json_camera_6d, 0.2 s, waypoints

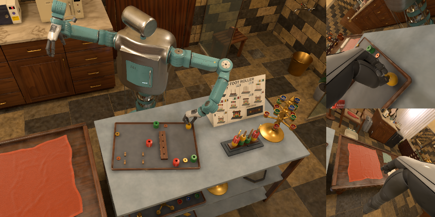R -591 -336 1533, -7 66 75, -35 69 -64, 96, tips 15 -12 123, 21 106 124, 4 106 125. L 176 90 1817, -7 66 75, 99 13 -2, 8, tips 16 -34 125, 24 -54 126, 6 -60 126. Base. Camera 2281, 7 -66 -75
{"right": {"position": [-0.591, -0.336, 1.533], "rotation": [0.936, 0.302, -0.181, -0.345, 0.688, -0.638], "gripper": 0.096, "thumb": [0.015, -0.012, 0.123], "index": [0.021, 0.106, 0.124], "middle": [0.004, 0.106, 0.125]}, "left": {"position": [0.176, 0.090, 1.817], "rotation": [0.116, -0.743, 0.659, 0.991, 0.133, -0.024], "gripper": 0.008, "thumb": [0.016, -0.034, 0.125], "index": [0.024, -0.054, 0.126], "middle": [0.006, -0.060, 0.126]}, "base": [0.000, 0.000, 0.000]}

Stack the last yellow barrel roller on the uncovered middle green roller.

{"right": {"position": [-0.591, -0.336, 1.533], "rotation": [0.936, 0.302, -0.181, -0.345, 0.688, -0.638], "gripper": 0.096, "thumb": [0.015, -0.012, 0.123], "index": [0.021, 0.106, 0.124], "middle": [0.004, 0.106, 0.125]}, "left": {"position": [0.176, 0.090, 1.817], "rotation": [0.116, -0.743, 0.659, 0.991, 0.133, -0.024], "gripper": 0.000, "thumb": [0.015, -0.039, 0.124], "index": [0.024, -0.051, 0.126], "middle": [0.006, -0.054, 0.125]}, "base": [0.000, 0.000, 0.000]}
